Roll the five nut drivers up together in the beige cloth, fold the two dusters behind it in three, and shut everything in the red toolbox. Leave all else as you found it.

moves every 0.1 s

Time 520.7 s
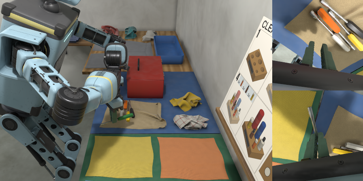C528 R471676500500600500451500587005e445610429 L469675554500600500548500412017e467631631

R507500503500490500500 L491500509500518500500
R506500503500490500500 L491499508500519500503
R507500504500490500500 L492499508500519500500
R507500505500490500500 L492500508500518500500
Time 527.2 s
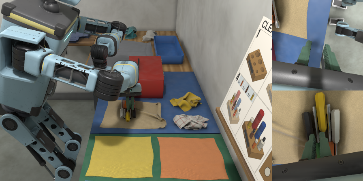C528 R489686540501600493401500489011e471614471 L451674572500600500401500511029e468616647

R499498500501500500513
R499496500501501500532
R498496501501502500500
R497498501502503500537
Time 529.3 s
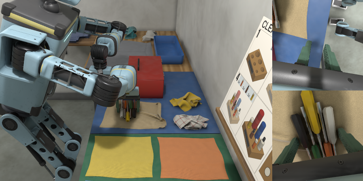C528 R486690541500600500400500501091e469618468 L451674572500600500401500511029e468616647

R500500500500500500497
hold
hold
R500500500500500500497
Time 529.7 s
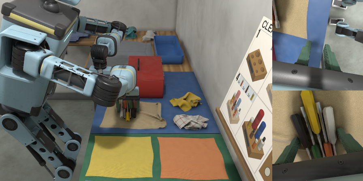C528 R486690541500600500400500501088e468618468 L451674572500600500401500511029e468616647

hold
R501500500500501500497
R501500500500502500500
R500500500500502500497
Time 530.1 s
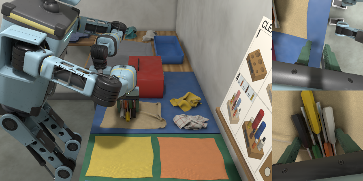C528 R486690541500600500400500502082e468618468 L451674572500600500401500511029e468616647

R500500500500502500500
R501500500500502500497e501497500
R501500500500503500500
R501500500500504500497
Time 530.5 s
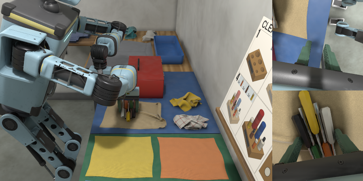C528 R486690541500600500400500506076e469617468 L451674572500600500401500511029e468616647

hold
R501500500500501500497
hold
hold
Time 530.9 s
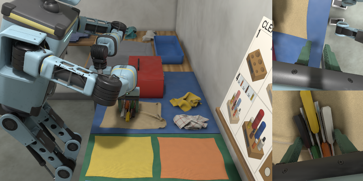C528 R487690541500600500400500508073e469617469 L451674572500600500401500511029e468616647

R500500500500500500496
R500500500500500500510 L500500500500501500500
L500500500500505500500
L500500500500510500500
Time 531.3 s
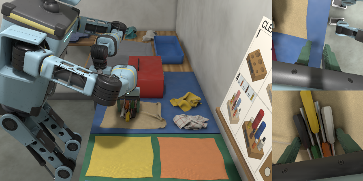C528 R487690541500600500400500508083e469617469 L451674572500600500401500514029e469616647

R500499500 L500500500500513500500
R500498500 L500500500500515500500
R500497500 L500500500500518500500
R500497499 L500500500499518500500
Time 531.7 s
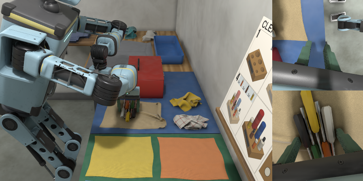C528 R487689541500600500400500508083e469617468 L451674572500600500407500536029e469614647

R500495497500500500497 L501500500499518500500
R500493495500500500497 L501500501500518500500
R500491493 L501500502500518500500
R500489492 L502500502500519500503
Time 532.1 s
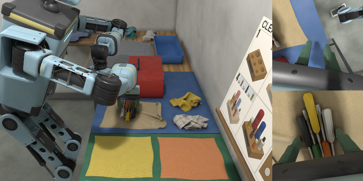C528 R487686539500600500400500508080e469615466 L451674573500600500420500560029e469612647

R499488491500499500500 L502500501500518499500e502491500
R498489490499497500497 L503501501500518499500
R496490486498493499500 L503501501501518498500
R494492484498489499496 L504501501501518497500
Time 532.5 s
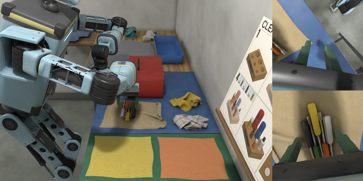C528 R486682535500600499400500505077e468612462 L452674573501600501436500577032e470609647

R493493482497486499500 L504501501501517496500
R491495481496484499495 L505501500502515496503
R490496481495482499500 L505502500502513496500
R491497482495482499496 L505502500501511496500
